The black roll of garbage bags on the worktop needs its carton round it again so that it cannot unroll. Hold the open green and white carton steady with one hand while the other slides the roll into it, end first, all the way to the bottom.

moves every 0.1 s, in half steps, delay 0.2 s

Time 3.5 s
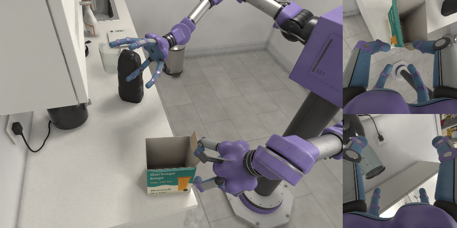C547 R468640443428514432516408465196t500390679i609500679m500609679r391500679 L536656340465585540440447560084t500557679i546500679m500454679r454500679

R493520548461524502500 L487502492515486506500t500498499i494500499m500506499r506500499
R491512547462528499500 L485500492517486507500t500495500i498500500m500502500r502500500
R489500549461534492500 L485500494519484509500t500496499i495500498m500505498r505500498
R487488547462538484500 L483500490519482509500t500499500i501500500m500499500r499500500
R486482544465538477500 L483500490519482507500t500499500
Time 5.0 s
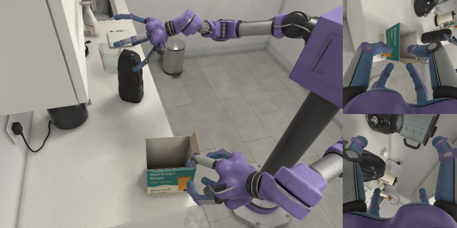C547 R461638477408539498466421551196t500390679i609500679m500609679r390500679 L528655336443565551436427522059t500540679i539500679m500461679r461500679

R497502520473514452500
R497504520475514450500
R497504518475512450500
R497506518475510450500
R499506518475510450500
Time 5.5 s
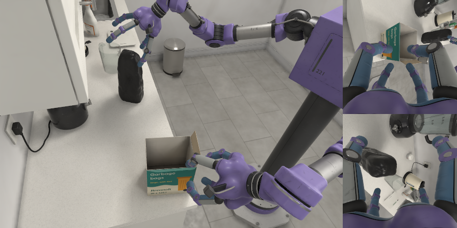C547 R461641483437577492444462574196t500390679i609500679m500609679r390500679 L528655336443565551436427522059t500540679i539500679m500461679r461500679

R499506518475510452500
R500506514480508459500
R502506512484506467500
R501504506491504480500
hold
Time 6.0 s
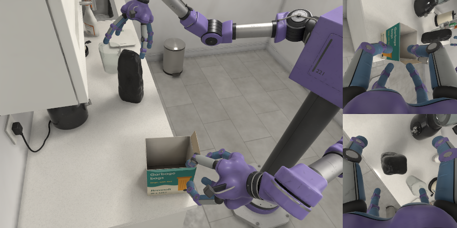C547 R462643486472593476443504582196t500390679i609500679m500609679r390500679 L528655336443565551436427522059t500540679i539500679m500461679r461500679

R500500500
hold
hold
R498532498t500508500i492500500m500492500r508500500 L495514509t500495500i495500500m500505500r505500500
R497564495t500512500i488500500m500488500r512500500 L489528521
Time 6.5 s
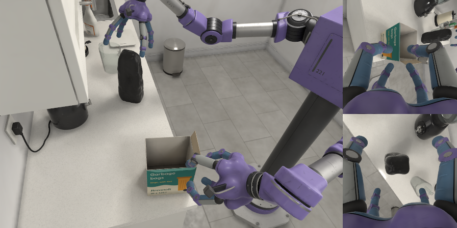C547 R462643487477594474444509582196t500390679i609500679m500609679r390500679 L528655336443565551436427522059t500540679i539500679m500461679r461500679

R492582497500498500500t500511500i489500500m500489500r511500500 L484536528t500495500
R494580497t500508500i489500500m500489500r511500500 L486534526t500495500i495500500m500505500r505500500
R495578495500496500500t500505500i489500500m500489500r511500500 L486532524t500495500i495500500m500505500r505500500
R495576493t500505500i489500500m500489500r511500500 L486532524t500495500i495500500m500505500r505500500
R495562495t500506500i489500500m500489500r511500500 L487526520t500495500i495500500m500505500r505500500
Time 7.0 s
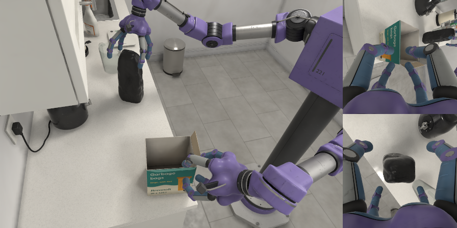C547 R461660486478594474443509582171t500404679i594500679m500594679r406500679 L525663342443565551436427522047t500533679i534500679m500466679r466500679

R498544498t500507500i489500500m500489500r511500500 L492518515t500495500i495500500m500505500r505500500
R500522498t500508500i489500500m500489500r511500500 L497510508t500495500i495500500m500505500r505500500
R500508498t500508500i489500500m500489500r511500500 Lt500495500i495500500m500505500r505500500
Rt500509500i489500500m500489500r511500500 Lt500495500i495500500m500505500r505500500
Rt500509500i489500500m500489500r511500500 Lt500495500i495500500m500505500r505500500
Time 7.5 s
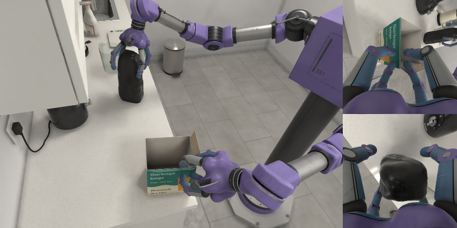C547 R460673485478594474442509581144t500415679i578500679m500578679r422500679 L522668346444565551436427522032t500525679i526500679m500474679r474500679

Rt500509500i488500500m500488500r512500500 Lt500495500i495500500m500505500r506500500
Rt500509500i495500500m500495500r510500500 Lt500495500i494500500m500506500r506500500
Rt500510500i495500500m500495500r505500500 Lt500495500i494500500m500506500r506500500
Rt500511500i495500500m500496500r504500500 Lt500495500i494500500m500506500r506500500
Rt500500499i498500499m500498499r503500499 Lt500495500i494500500m500506500r506500500
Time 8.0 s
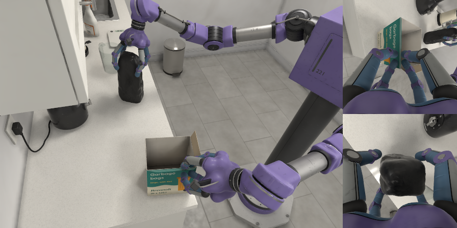C547 R460672485478594474442509581116t500428679i565500679m500564679r437500679 L522668346443565551436427522017t500517679i519500679m500481679r481500679

Rt500503499i491500498m500491498r510500498 Lt500500499i494500499m500506499r506500499
Rt500505500i497500500m500497500r503500500 Li494500499m500507499r507500499
Rt500505500i496501500m500496500r504500500 Li494500499m500502499r507500499
Rt500507499i491501499m500492499r508500499 Lt500497499i496500497m500504497r504499497
Rt500509498i485501497m500486497r515500497 Lt500493498i492500495m500508495r508499495
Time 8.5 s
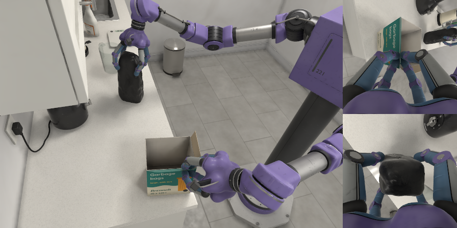C547 R460672485478594474442509581104t500437679i562499679m500561679r439500679 L522668346443565551436427522008t500515679i512500680m500487680r488501680

Rm500486497 Lt500490496i488500492m500513493r512499492
Ri490500498m501490498r511500498 Lm500513493
Rt500504500i494500499m501494499r507500499 Li488500493
Rt500502500i496500500m501496500r505500499 Lr512500493
Ri497500500m500497500r504500499
Rt500501500i498501500m500498500r504500499 Lr511500493
Ri498501500m500498500r503500500
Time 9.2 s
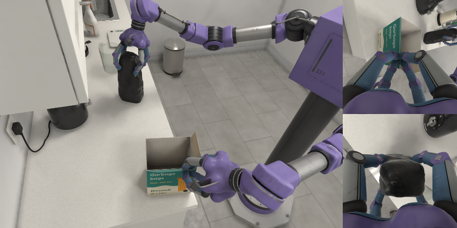C547 R460673485478594474442509581093t500442678i555499678m500555678r444500679 L522668346443565551436427522004t500512678i511500679m500488679r489500679

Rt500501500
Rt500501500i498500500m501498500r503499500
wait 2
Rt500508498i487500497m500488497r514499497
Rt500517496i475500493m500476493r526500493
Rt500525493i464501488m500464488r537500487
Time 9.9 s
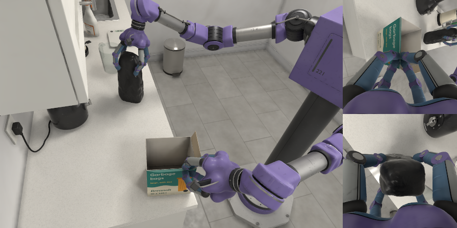C547 R460672485478594474442509581097t500441679i558499679m500557679r441500679 L522668346443565551436427522004t500512678i511500679m500488679r489500679

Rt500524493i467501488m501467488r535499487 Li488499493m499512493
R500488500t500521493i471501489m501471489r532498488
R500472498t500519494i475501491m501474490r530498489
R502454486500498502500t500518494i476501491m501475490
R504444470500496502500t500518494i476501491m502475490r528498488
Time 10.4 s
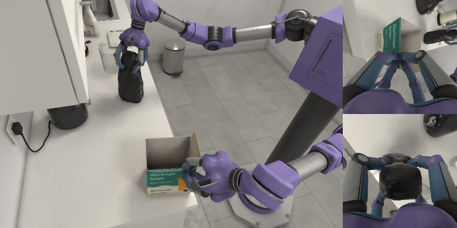C547 R460672485478594474442509581062t500456676i538499674m499538675r458502676 L522668346443565551436427522004t500512678i511500679m500489679r489500679

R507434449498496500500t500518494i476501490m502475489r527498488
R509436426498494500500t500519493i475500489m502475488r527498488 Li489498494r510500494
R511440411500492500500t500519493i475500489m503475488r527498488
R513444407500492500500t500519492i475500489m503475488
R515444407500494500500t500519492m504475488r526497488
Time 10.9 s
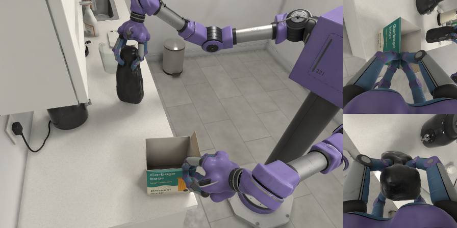C547 R462658472479594473439509579052t500461676i533500675m496533675r466503675 L522668346444565551436427522004t500512678i511500679m500488679r489500679

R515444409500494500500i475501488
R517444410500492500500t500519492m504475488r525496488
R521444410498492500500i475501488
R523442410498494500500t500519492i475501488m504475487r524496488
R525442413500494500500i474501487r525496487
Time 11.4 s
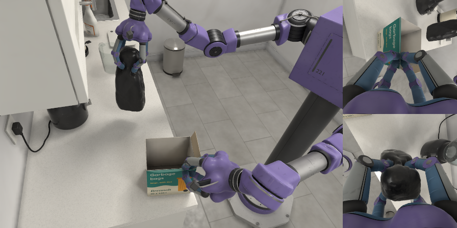C547 R465646450481594472435509575048t500463676i532499675m496530675r470504675 L522668346444565551436427522004t500512678i511500679m500488679r489500679

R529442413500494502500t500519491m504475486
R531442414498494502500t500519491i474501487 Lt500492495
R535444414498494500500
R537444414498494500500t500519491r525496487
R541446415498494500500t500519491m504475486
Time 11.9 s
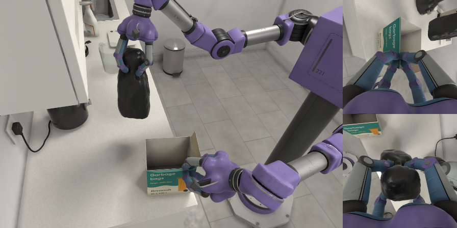C547 R472632426482594471430509571045t500465677i530498675m496529676r471504675 L522668346444565551436427522004t500512678i511500679m500488679r489500679

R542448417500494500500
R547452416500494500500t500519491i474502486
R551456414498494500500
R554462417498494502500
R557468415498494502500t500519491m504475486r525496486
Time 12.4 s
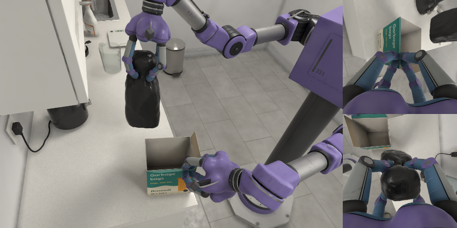C547 R484618401484594470426509567043t500466677i529498675m496528675r471504676 L522668346444565551436427522004t500512678i511500679m500488679r489500679

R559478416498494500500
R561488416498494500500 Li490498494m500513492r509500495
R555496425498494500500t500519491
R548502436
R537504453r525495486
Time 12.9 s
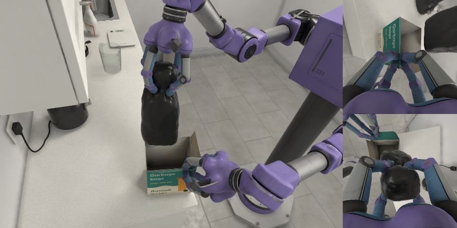C547 R499614379485594469423509563043t500466677i528499675m496528675r472505675 L522668346444565551436427522004t500512678i511500679m500488679r489500679

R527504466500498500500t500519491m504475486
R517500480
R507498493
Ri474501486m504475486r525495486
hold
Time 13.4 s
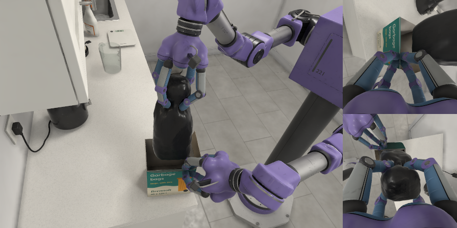C547 R507615369486594469422508562042t500467677i528499675m496528676r472505675 L522668346444565551436427522004t500512678i511500678m500488679r489500679

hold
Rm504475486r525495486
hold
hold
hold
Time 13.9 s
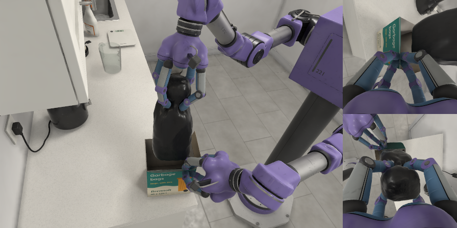C547 R507615369486594469422509561041t500467677i528499675m496527676r472505675 L522668346443565551436427522004t500512678i511500678m500488679r489500679

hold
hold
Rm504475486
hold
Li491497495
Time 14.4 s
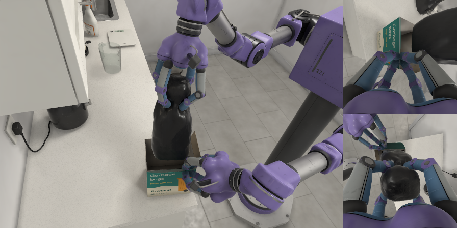C547 R507615369486594469422509561041t500467677i528499675m496527676r473505675 L522668346443565551436427522004t500512678i511500678m500488679r489500679

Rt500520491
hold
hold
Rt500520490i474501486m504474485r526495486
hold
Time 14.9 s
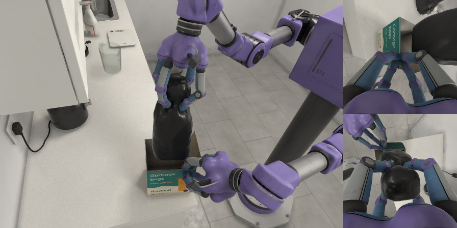C547 R507615369486594469422509562040t500467677i528499675m496527676r473505675 L522668346443565551436427522004t500512678i511499679m500488679r489500679

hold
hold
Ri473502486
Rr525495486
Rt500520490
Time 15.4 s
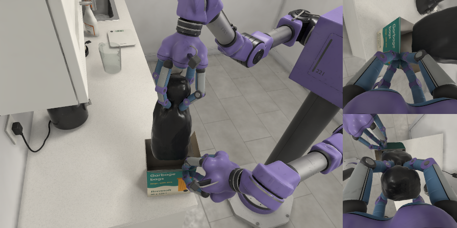C547 R507615369486594469422509562039t500467677i528498676m496526676r474505675 L522668346443565551436427522004t500512678i511499679m500488679r489500679

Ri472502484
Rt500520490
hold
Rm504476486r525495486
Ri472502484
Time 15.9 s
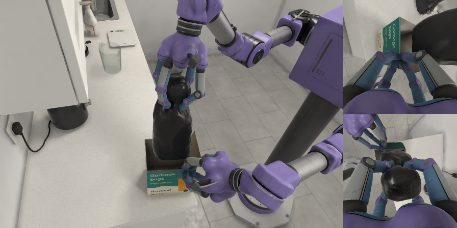C547 R507615369486594469422509562037t500468677i528498677m496525675r475505675 L522668346443565551436427522004t500512678i511499679m500488679r489500679

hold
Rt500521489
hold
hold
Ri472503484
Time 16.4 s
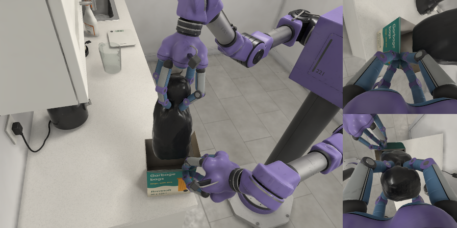C547 R507615369486594469422509561036t500468678i528497676m495524675r475505676 L522668346443565551436427522004t500512678i511499679m500488679r489500679

R497500504m505476486
R493506509500504500500
R490514513500508500500 Lt500491495m499514492r508499496
R490520513498508500500
R493526509
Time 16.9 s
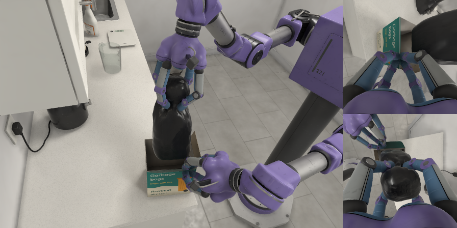C547 R506617370485594469423508563036t500468678i527497676m495523675r475505676 L522668346443565551436427522004t500512678i511499679m500488679r489500679

R495534505500502500500
R500544500502502500500r526495485
R503554496
R503566492506500501500
R504574488508500501500
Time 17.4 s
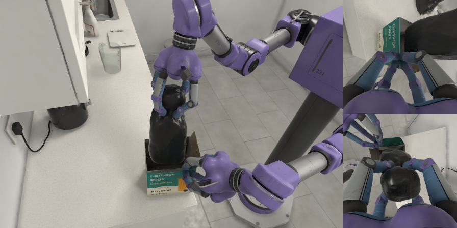C547 R504626372484594470425508566035t500468677i527497676m495523675r475505676 L522668346443565551436427522004t500512678i511499678m500488679r489500679

R504580484510500503500
R504580484510500503500
R506578487510500503500
R504576488508500503500
R503572492506500501500
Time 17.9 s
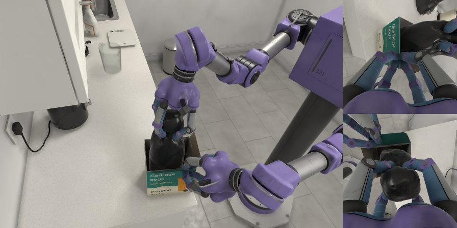C547 R505649368482596478425501566035t500468677i527497676m495523675r475505676 L522668346444565551436427522004t500512678i511499678m500488679r489500679

R503566496504500501500
R502556498
R500544500
R500532500
R500520500
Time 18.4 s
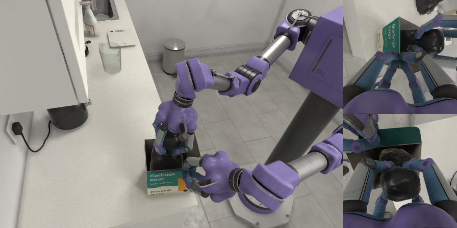C547 R506666367481597482425498566035t500468677i527497676m495523675r475505676 L522668346444565551436427522004t500512678i511499678m500488679r489500679

R502512500
hold
hold
hold
hold
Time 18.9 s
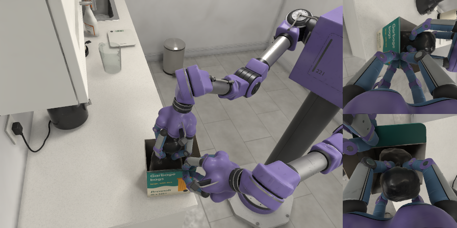C547 R506672367481596482425498566034t500469677i526497676m495522675r476505676 L522668346443565551436427522004t500511678i511499679m500488679r489500679

hold
Lt499492495m500515491r509500495
hold
R500504500 Lt499493496i492498496m500514492r508500495
Rt500514493i481503490m506486492r517495490 Lt500497498i497499498m500506497r504500498
Rt500495499i504503499m506509501r493495500 Lt500501500i501500500m500499500r499500500
Rt500476501i527503502m505532504r470495503 Lt500503500i502500500m500497500r497500500
Rt500475501i531503502m505535504r467495503 Lt500504500i504500500m500496500r495500500
Rt500478500i529504501m505534502r468494501 Lt500513501i513500500m499487500r485500500
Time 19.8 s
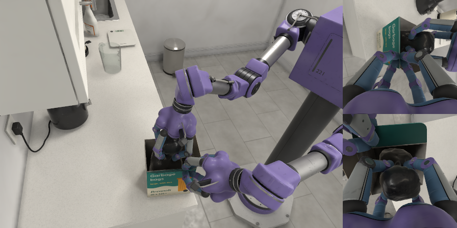C547 R506672367481596481425498566048t500461679i533497677m495528676r469505677 L523668346443565551436427522006t500513678i513499679m501487679r488500679

Rt500488500i516501501m502517501r475497500 Lt500524501i526501499m499475499r475500499
Rt500497500i504500500m500505500r480499499 Lt500519501i522501500m500479500r478500500
Rt500502500m500498500 Lt500512500m500486500r486500500
Rt500503500i497500500r492501500 Lr494500501
Rm500498500r496502500
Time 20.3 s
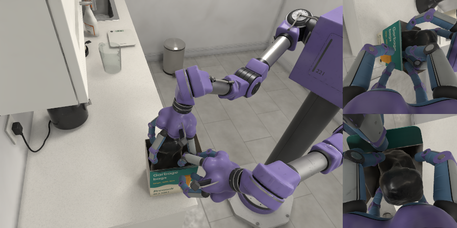C547 R506672366481596481425498566105t500438679i562500679m500562679r434497678 L522668346443565551436427522051t500536679i535500678m500465678r465500678

Rr499503501
Rr501503501
Rr503504501
R498500502r505504501
R500484502r505504500 L505490491
